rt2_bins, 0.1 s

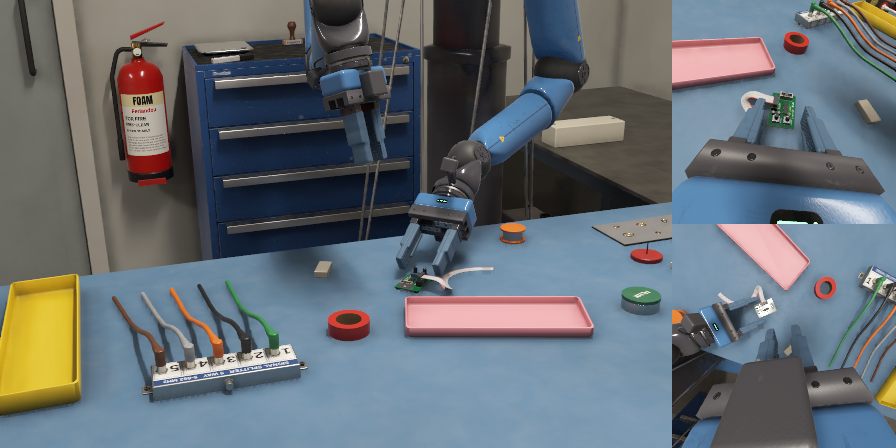R 486 176 212, 9 31 -95, 99 -8 7, 22. L 420 223 30, 86 10 -50, 12 -99 0, 51. Camera 1435 853 525, -74 -58 -34, -61 79 -3

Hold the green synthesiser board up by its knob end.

0 128 128 128 128 128 128 195 130 128 125 128 128 128 116
